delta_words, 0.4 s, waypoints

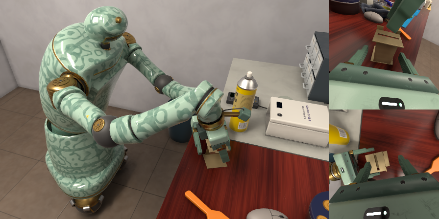R 168 542 550, 34 92 18, 12 14 -98, 76. L 163 608 604, 12 37 -92, -99 0 -13, 85. Camera 1390, 0 59 80, 100 0 0

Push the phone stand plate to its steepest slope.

R right 0 close 60 L near 1 close 47
